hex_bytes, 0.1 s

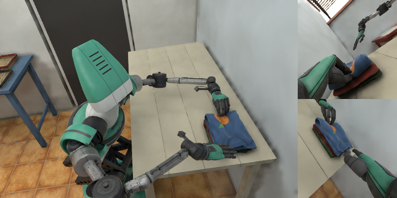R 193 865 551, 10 99 -1, 89 -9 45, 44, tips 56 89 73, 27 144 97, 4 153 102, -18 146 97, -40 123 85. L 309 891 865, 7 72 -69, -9 70 71, 0, tips 15 -38 126, 22 -53 126, 4 -52 126, -13 -47 122, -28 -49 109. Base. Camera 1751, -7 65 76, 99 11 0

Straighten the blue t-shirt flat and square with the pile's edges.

80080080080080080089880080080080080080080080080080080080080080080080380C7FC8187FD801FFF800800800800800800800800800800800800800800800800800800
